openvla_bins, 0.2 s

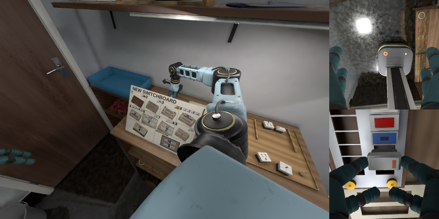R 68 -87 805, 0 69 73, 47 -65 61, 41, tips 18 -28 131, 19 29 131, -19 14 109, -19 -13 109. L -465 189 305, 0 70 72, 58 -58 57, 112, tips 19 66 131, 19 -66 131, -19 -66 131, -19 66 131. Base. Head -54 46. Camera 622, 0 -70 -72

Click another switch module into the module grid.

128 132 133 128 128 128 60 128 128 128 128 128 128 128 128 128 128 128 128 128 128 128 128 128 128 255 128 128 128 128 128 128 128 128 128 128 128 128 128 128 128 128 128
